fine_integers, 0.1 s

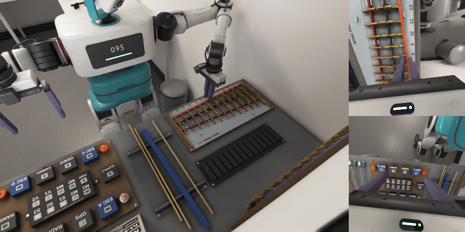R 269 -316 1052, 0 0 -100, 0 100 0, 128. L 268 363 849, 0 0 -100, -99 -11 0, 15. Base. Camera 799 -117 1535, -56 30 -77, 47 88 1
26932,-31574,105175,4,31414,3,12800,26837,36281,84949,-23386,20936,-53,1482,0,0,0

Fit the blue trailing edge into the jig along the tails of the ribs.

26954,-31578,105158,5,31418,6,12800,28523,33789,86230,-24467,19693,11,2682,8,0,-2
